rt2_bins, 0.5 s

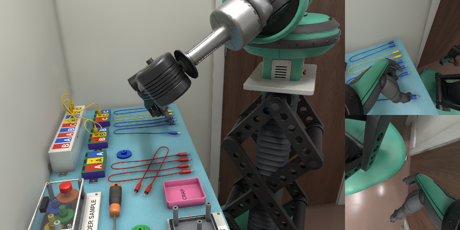R -22 -270 450, -68 -6 -73, 73 -6 -68, 96, tips 15 -12 123, 21 106 124, 4 106 125, -13 107 122, -28 104 102. L 351 67 842, -48 -10 -87, -54 81 21, 47, tips 15 -4 123, 15 -89 124, 7 -44 74, -10 -40 66, -22 -39 59. Base. Camera -103 953 1319, 40 -81 -42, -90 -43 -3

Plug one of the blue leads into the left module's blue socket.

0 128 128 128 128 128 128 0 128 128 128 128 128 128 128 128 128 128 128 128 128 128 128 128 129 116 128 128 128 129 128 128 128 128 128 128 128 128 128 128 128 128 128 128 128 128 128 128
